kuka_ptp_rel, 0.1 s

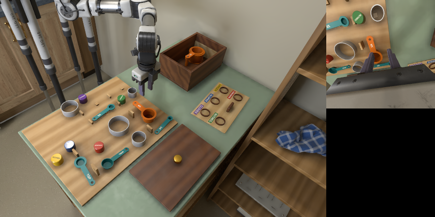R joints -32 98 84 81 83 97 132, 815 -94 124, 0 0 -100, 3 100 0, 37. Torso joints 622. Base. Camera 1244 -590 770, -37 54 -76, 78 62 7

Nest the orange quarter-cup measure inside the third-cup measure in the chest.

PTP_REL {A1 0.85, A2 -0.64, A3 0.66, A4 -0.28, A5 0.56, A6 -0.74, A7 -0.45}
